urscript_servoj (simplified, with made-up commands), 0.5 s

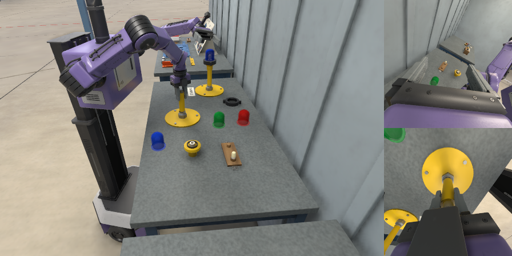R joints 125 -12 61 95 -33 -67 151, 353 127 891, 0 0 -100, -74 -68 0, 30. L joints 99 97 94 120 -13 -50 149, 479 262 1148, 50 -84 -20, -81 -54 22, 94. Torso joints 701. Base. Camera 644 -917 1418, -18 81 -56, 98 20 -3
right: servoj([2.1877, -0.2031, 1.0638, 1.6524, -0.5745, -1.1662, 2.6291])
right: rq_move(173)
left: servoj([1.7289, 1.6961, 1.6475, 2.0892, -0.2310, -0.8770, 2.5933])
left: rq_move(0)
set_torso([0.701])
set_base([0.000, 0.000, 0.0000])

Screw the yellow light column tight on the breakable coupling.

right: servoj([2.2568, -0.2434, 1.0219, 1.6514, -0.4981, -1.1136, 2.8891])
right: rq_move(118)
left: servoj([1.7299, 1.6972, 1.6492, 2.0891, -0.2306, -0.8791, 2.5961])
set_torso([0.700])
set_base([0.000, 0.000, -0.0002])
